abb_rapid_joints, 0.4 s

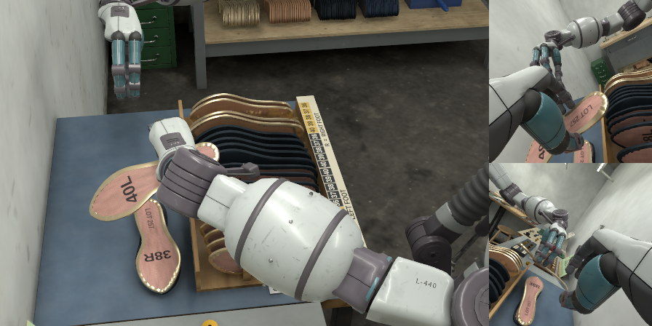R joints 83 36 -52 80 123 -65 -66, 786 -47 227, 2 55 -83, 0 83 55, 36, tips 22 30 153, 30 86 155, 6 86 154. L joints 73 50 -51 98 113 -51 -48, 713 112 168, 4 -46 -89, -27 85 -45, 51, tips 22 -20 153, 30 -92 155, 6 -90 154. Torso joints 477. Base. Camera 712 1062 993, -10 -75 -66, -99 12 1
T_ROB_R: MoveAbsJ [82.6,36.2,-51.8,79.9,123.0,-64.5,-66.0], vmax, fine, tool0;
T_ROB_R: g_MoveTo 36.2;
T_ROB_R: Set_thumb [21.7,29.6,153.2];
T_ROB_R: Set_index [29.8,86.0,154.9];
T_ROB_R: Set_middle [5.6,86.4,154.4];
T_ROB_L: MoveAbsJ [72.8,50.2,-51.2,98.5,113.3,-51.4,-47.8], vmax, fine, tool0;
T_ROB_L: g_MoveTo 50.7;
T_ROB_L: Set_thumb [21.9,-19.8,153.4];
T_ROB_L: Set_index [30.3,-92.0,155.0];
T_ROB_L: Set_middle [6.0,-89.8,154.1];
Set_torso [477.3];
Set_base [0.0,0.0,0.0];

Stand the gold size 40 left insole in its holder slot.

T_ROB_R: MoveAbsJ [78.7,29.1,-49.0,80.2,125.5,-56.4,-69.0], vmax, fine, tool0;
T_ROB_R: g_MoveTo 36.7;
T_ROB_R: Set_thumb [21.8,29.1,153.5];
T_ROB_R: Set_index [29.8,85.9,154.3];
T_ROB_R: Set_middle [5.6,86.1,154.5];
T_ROB_L: MoveAbsJ [64.7,46.6,-42.2,92.7,129.5,-59.6,-70.0], vmax, fine, tool0;
T_ROB_L: g_MoveTo 36.1;
T_ROB_L: Set_thumb [24.1,-42.1,150.1];
T_ROB_L: Set_index [29.8,-73.9,151.0];
T_ROB_L: Set_middle [6.0,-85.1,153.0];
Set_torso [478.2];
Set_base [0.0,-0.2,0.0];
